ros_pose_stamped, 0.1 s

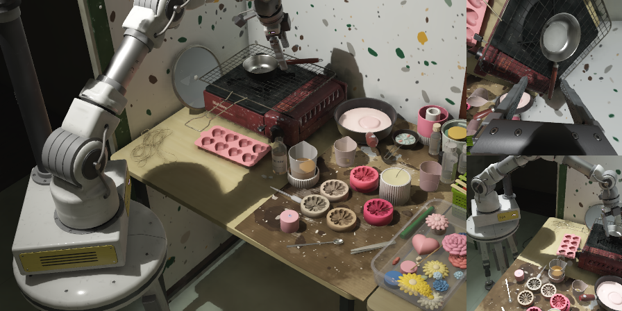R 501 530 198, 24 25 -94, 18 94 29, 70. Camera 328 -1160 1179, 1 79 -61, 100 -6 -7
pose: {position: {x: 0.5006, y: 0.5298, z: 0.1979}, orientation: {x: 0.105, y: 0.979, z: 0.138, w: 0.106}}
gripper: {position: 0.0700}

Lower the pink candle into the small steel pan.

pose: {position: {x: 0.4940, y: 0.4746, z: 0.1995}, orientation: {x: 0.069, y: 0.983, z: 0.126, w: 0.111}}
gripper: {position: 0.0731}
